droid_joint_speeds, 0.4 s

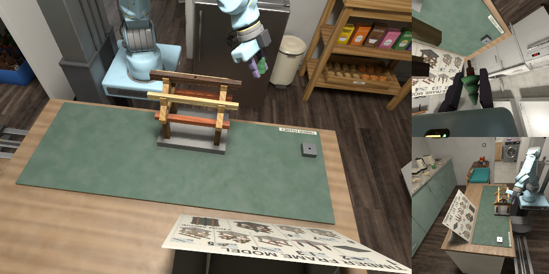R joints 72 14 45 103 -28 38 4, 506 -297 259, 49 -29 -82, 52 85 1, 30. Torso joints 478. Camera 396 -907 727, -3 60 -80, 99 11 4

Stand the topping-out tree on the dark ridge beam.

[0.92, -0.49, 0.25, 0.24, 1.09, 0.16, -1.33, 0.66, 0.000]
